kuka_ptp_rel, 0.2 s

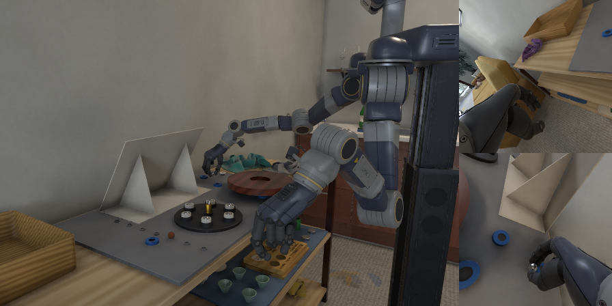R joints 35 61 -62 33 79 -49 -63, 680 -331 46, 12 -13 -98, 75 66 0, 13, tips 15 33 124, 24 61 125, 6 61 125, -9 40 61, -21 40 55. L joints 87 17 -27 110 22 -90 -16, 314 524 138, 0 -1 -100, -82 -57 1, 25, tips 14 -26 125, 23 -67 126, 7 -67 126, -9 -40 66, -21 -39 59. Torso joints 650. Base. Camera 269 1132 455, 22 -96 -20, -97 -22 1

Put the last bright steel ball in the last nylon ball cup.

R: PTP_REL {A1 7.49, A2 -0.22, A3 -4.56, A4 14.65, A5 -3.99, A6 -3.28, A7 10.32}
R: GRIP(0.0)
R: SET_thumb({thumb_x -0.7, thumb_y -2.1, thumb_z 1.1})
R: SET_index({index_x -0.1, index_y 1.2, index_z 0.8})
R: SET_middle({middle_x 0.1, middle_y 1.0, middle_z 0.3})
R: SET_ring({ring_x -0.4, ring_y 0.4, ring_z -1.6})
R: SET_little({little_x -0.1, little_y 0.6, little_z -1.3})
L: PTP_REL {A1 0.04, A2 -0.05, A3 0.01, A4 0.04, A5 0.01, A6 0.01, A7 -0.05}
